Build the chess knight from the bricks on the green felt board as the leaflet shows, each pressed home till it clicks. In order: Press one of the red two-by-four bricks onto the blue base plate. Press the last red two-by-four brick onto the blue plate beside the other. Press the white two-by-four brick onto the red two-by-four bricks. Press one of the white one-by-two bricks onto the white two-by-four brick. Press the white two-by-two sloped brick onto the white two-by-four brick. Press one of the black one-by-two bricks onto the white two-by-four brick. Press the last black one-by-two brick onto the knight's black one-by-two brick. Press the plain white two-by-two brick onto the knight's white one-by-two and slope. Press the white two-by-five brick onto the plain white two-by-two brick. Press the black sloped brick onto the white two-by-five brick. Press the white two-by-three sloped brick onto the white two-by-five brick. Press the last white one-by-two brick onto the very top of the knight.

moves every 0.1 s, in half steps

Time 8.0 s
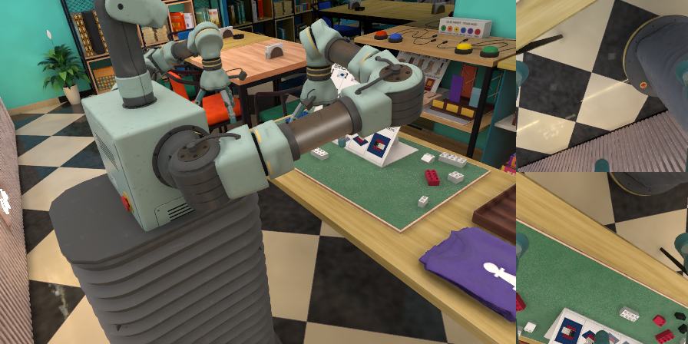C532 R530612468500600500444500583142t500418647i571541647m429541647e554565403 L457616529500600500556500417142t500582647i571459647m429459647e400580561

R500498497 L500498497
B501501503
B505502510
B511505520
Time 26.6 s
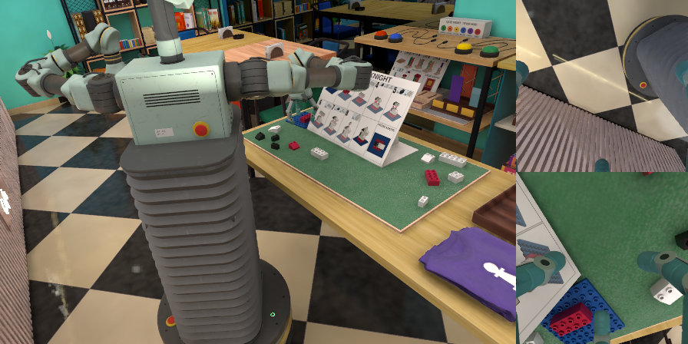C532 R532658597499600501407499536078t500453647i540523647m460523646e573599539 L362616582500600500600500499142t500582647i571459647m429459647e302580553

R581498344500420500500
R581498344500416500500
R581496344500414500500
R581496344499414499500
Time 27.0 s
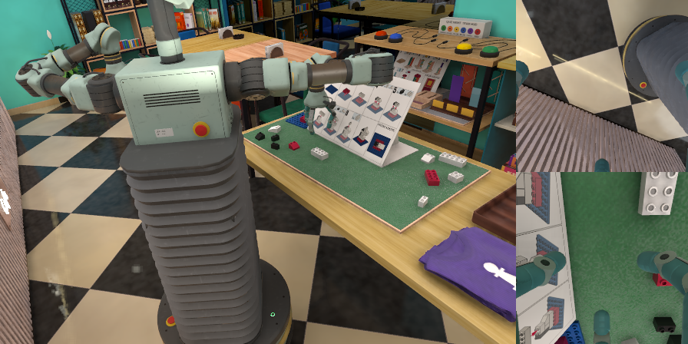C532 R543658576499600500400499498078t500453647i540523647m460523646e580586513 L362616582500600500600500499142t500582647i571459647m429459647e302580553

R581496344499414499500e490392349
R581496344499414499500e476394350
R579496346500414500500
R579496346500416500500
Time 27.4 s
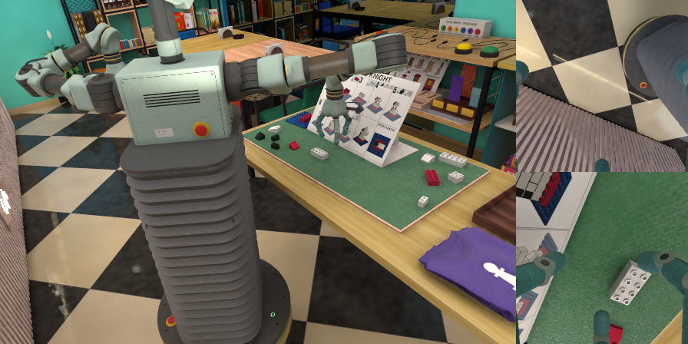C532 R556658552500600500411500454078t500453647i540523647m460523646e578569488 L362616582500600500600500499142t500582647i571459647m429459647e302580553

R581498344500420500500
R582498345500424500500
R590498349500428500500e440430408
R595498355500432500500e445448421
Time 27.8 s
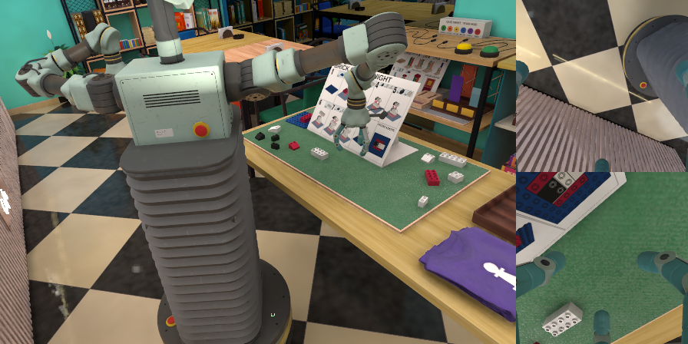C532 R571659525499600500443499418078t500453647i540523647m460523646e569555471 L362616582500600500600500499142t500582647i571459647m429459647e302580553

R607498362500438500500e454466435
R616498370500446500500e466486448
R628500381501454499500e479506460
R636502391501464499500e493524469
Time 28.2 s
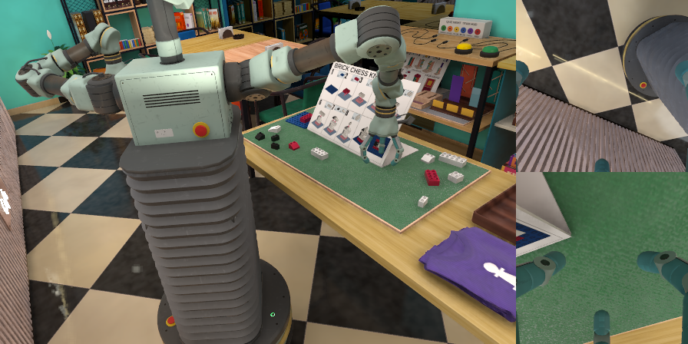C532 R586659507499600500467499406078t500453647i540523647m460523646e562551461 L362616582500600500600500499142t500582647i571459647m429459647e302580553

R642502402500476497500e506540484
R643502413e518550498
R631502426
R611500439
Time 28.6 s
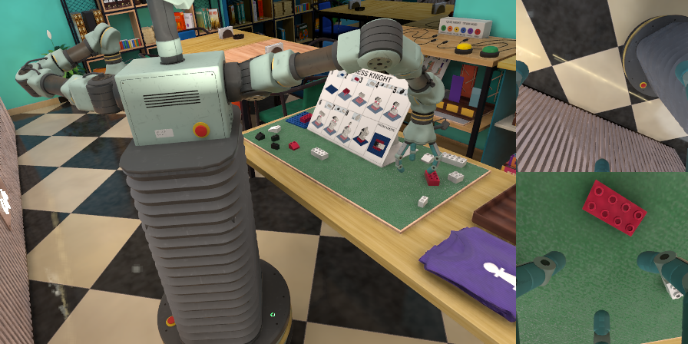C532 R610660490500600500479500402078t500453647i540523647m460523646e564558459 L362616582500600500600500499142t500582647i571459647m429459647e302580553

R584498454
R558498466
R533496481
hold
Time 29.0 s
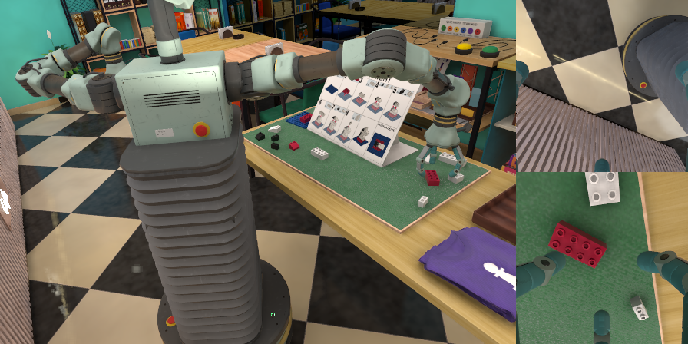C532 R622660484500600500479500402078t500453647i540523647m460523646e567563462 L362616582500600500600500499142t500582647i571459647m429459647e302580553

hold
R500496497500500500500
hold
hold
hold
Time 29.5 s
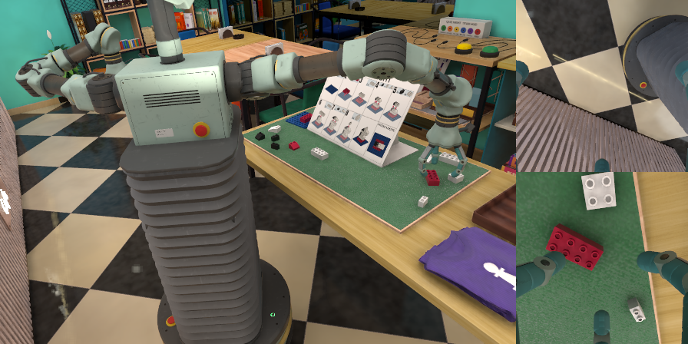C532 R622660484500600500480500402078t500453647i540523647m460523646e567564462 L362616582500600500600500499142t500582647i571459647m429459647e302580553

Rt500488500i491495500m509495500
Rt500491502i493496503m507496503
Rt500491501i493496503m507496503
Rt500493501i492496502m507496503
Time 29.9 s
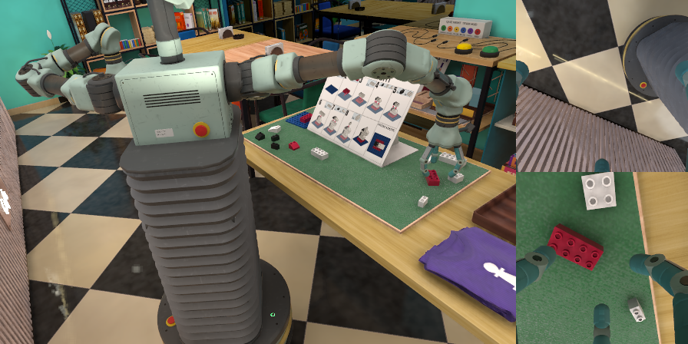C532 R622660484500600500480500402074t500442648i533519650m467519649e567564462 L362616582500600500600500499142t500582647i571459647m429459647e302580553

Rt500492501i489494500m510495501
Rt500492500i488493498m511494499
Rt500492500i488493498m512493498
Rt500492500i488493498m512493498
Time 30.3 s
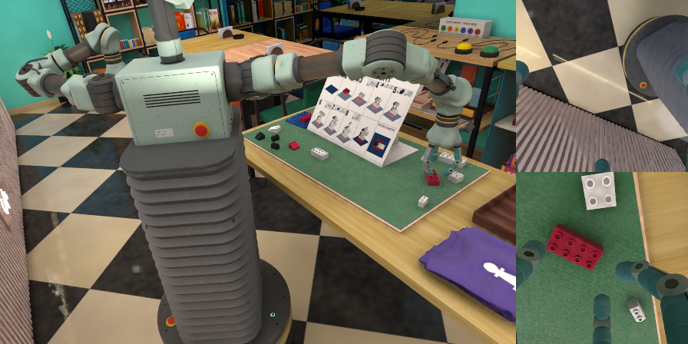C532 R622660484500600500480500402060t500431648i519511648m480512649e567564462 L362616582500600500600500499142t500582647i571459647m429459647e302580553

Rt500493500i491495498m510494498
Rt500492499
R499498499t500492498
Rt500492498
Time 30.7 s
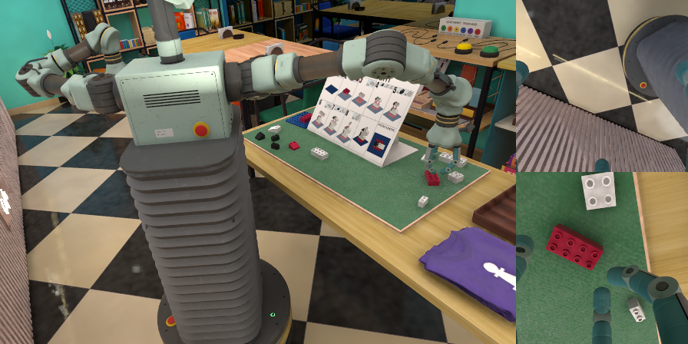C532 R622660484500600500480500402056t500421647i512507647m487507647e567564462 L362616582500600500600500499142t500582647i571459647m429459647e302580553

Rt500492498
Rt500493498
R499500499t500493498
R499510499t500496498
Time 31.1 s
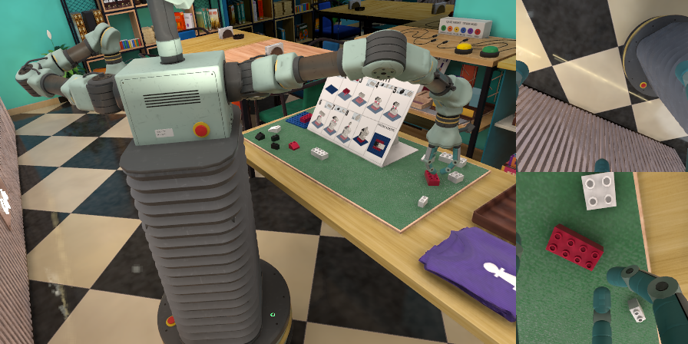C532 R622660484500600500480500402063t500411644i512507647m488507647e567564462 L362616582500600500600500499142t500582647i571459647m429459647e302580553

R499522499500498500500
R497540500
R497550500501496499500
R497552500
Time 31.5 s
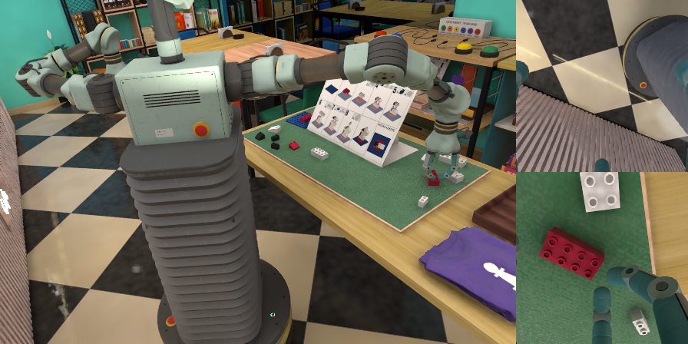C532 R622666484500600500481500402063t500411644i512507647m488507647e568567463 L362616582500600500600500499142t500582647i571459647m429459647e302580553

R499544499
R499528499
hold
hold
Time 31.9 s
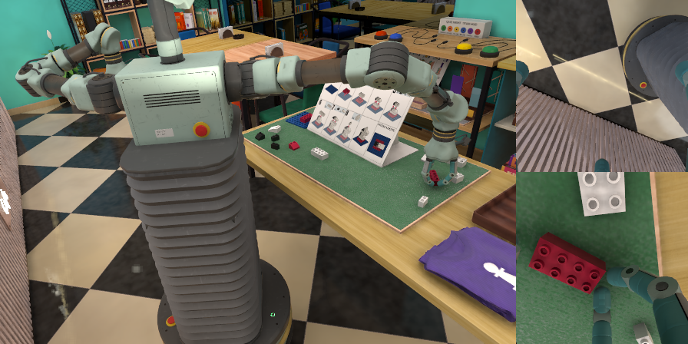C532 R622671484500600500481500402063t500411644i512507647m488507647e569571463 L362616582500600500600500499142t500582647i571459647m429459647e302580553

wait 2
Rt500513503i496497500m505497500
hold
Rt500515502i495497500m505497500
Rt500516500i495498500m506497499
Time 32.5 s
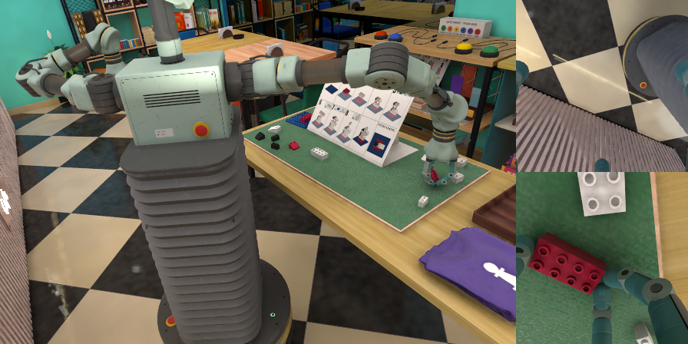C532 R622671484500600500481500402049t500423647i509505647m491505647e569571463 L362616582500600500600500499142t500582647i571459647m429459647e302580553

Rt500515500i495498500
Rt500514501i492495495m508494495
Rt500523501i480486483m521485483
Rt500534499i470480471m531479471
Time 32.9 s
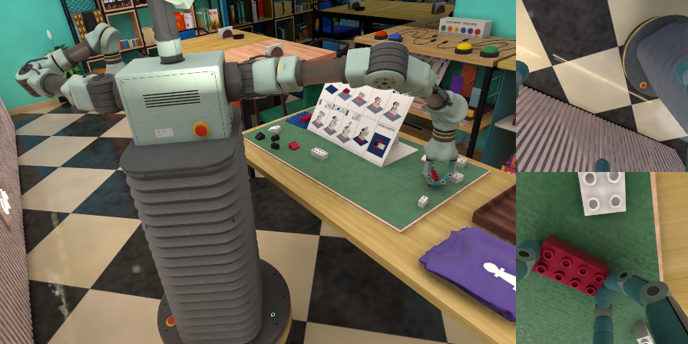C532 R622671484500600500481500402042t500431646i506506648m494506648e569571463 L362616582500600500600500499142t500582647i571459647m429459647e302580553

R499492499t500537498i470479470m532479469
R497480497i471480471m531480470
R489460503i471480472m530480471
R475438510500496500500i471480473e481454483
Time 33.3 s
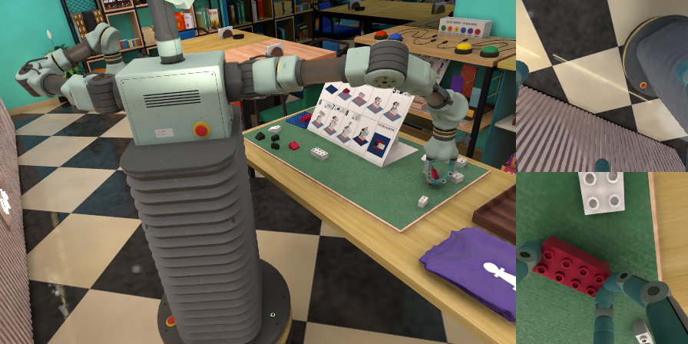C532 R622670484500600500481500402040t500433646i505506646m495506647e569569463 L362616582500600500600500499142t500582647i571459647m429459647e302580553

R448422526501488501500e470434476
R414416541500478500500e460418472
R386424559500466500500e456412477
R365436573500456500500e458416484
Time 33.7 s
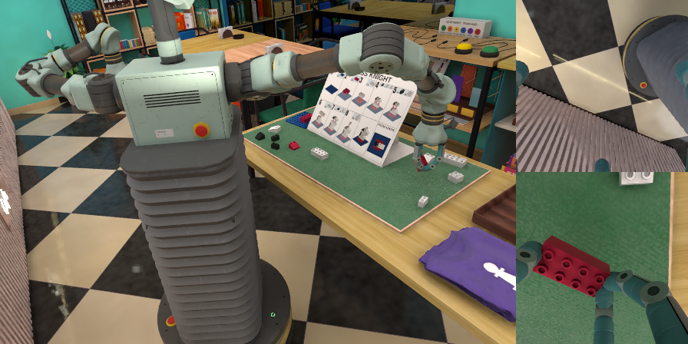C532 R612658490500600500491500400040t500433646i505506646m495506647e563557459 L362616582500600500600500499142t500582647i571459647m429459647e302580553

R357448584501448501500e467428498
R358458596501440501500e479440511
R364468607501434501500e494456527
R373474617501428501500e512472546
